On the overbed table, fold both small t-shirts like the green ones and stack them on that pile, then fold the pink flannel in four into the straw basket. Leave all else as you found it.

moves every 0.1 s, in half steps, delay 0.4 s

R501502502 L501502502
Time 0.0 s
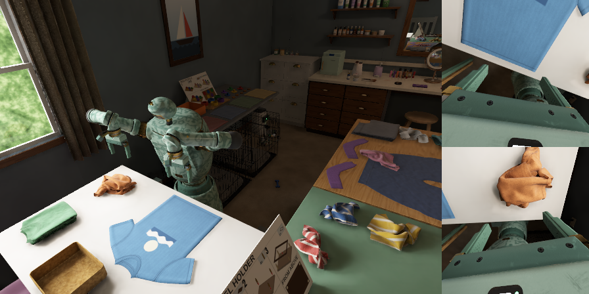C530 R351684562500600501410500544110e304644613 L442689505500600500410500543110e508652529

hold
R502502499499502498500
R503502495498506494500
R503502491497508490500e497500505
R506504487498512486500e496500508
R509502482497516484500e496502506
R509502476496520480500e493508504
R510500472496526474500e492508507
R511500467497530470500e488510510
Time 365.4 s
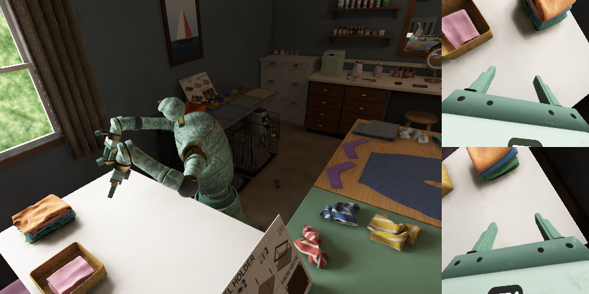C530 R333688552462584461438509578079e352671640 L371681477451587492483500598081e458670467

done
